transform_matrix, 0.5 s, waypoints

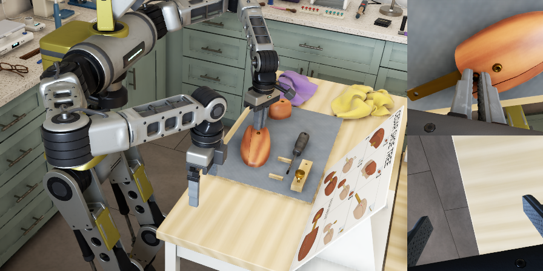R 397 -233 160, 0 0 -100, 0 100 0, 110. L 414 215 70, 0 0 -100, -42 -91 0, 8. Base. Camera 684 -1082 876, -27 79 -55, 94 35 4
right matrix: -1.000 0.000 0.000 0.397 0.000 1.000 0.000 -0.233 0.000 0.000 -1.000 0.160; gripper: 0.110
left matrix: 0.906 -0.423 0.003 0.414 -0.423 -0.906 -0.002 0.215 0.004 0.000 -1.000 0.070; gripper: 0.008
base: 0.000 0.000 0.000

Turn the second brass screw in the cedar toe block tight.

right matrix: -1.000 0.000 0.000 0.398 0.000 1.000 0.000 -0.233 0.000 0.000 -1.000 0.160
left matrix: 0.019 -1.000 0.001 0.414 -1.000 -0.019 -0.001 0.214 0.001 -0.001 -1.000 0.069; gripper: 0.007
